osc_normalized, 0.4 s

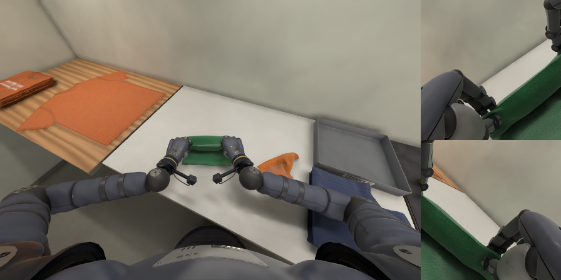R 496 -58 51, 58 17 -80, 77 21 60, 2, tips 15 42 123, 16 60 126, 3 58 126, -13 50 122, -28 53 109. L 490 95 53, 58 -17 -80, -77 21 -60, 1, tips 17 -42 123, 20 -60 127, 3 -55 126, -13 -48 122, -27 -50 109. Base. Head 0 52. Camera 126 0 567, 62 0 -78, 0 -100 0

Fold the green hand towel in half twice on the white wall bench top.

[-0.029, -0.001, -0.017, 0.000, 0.000, 0.000, 1.00, 0.000, 0.000, 0.000, 0.000, 0.000, 0.000, 0.000, 0.000, 0.000, 0.000, 0.000, 0.000, 0.000, 0.000, 0.000, -0.045, 0.003, -0.029, 0.000, 0.000, 0.000, 1.00, 0.000, 0.000, 0.000, 0.000, 0.000, 0.000, 0.000, 0.000, 0.000, 0.000, 0.000, 0.000, 0.000, 0.000, 0.000, 0.000, 0.000, 0.000, 0.000, 0.000]
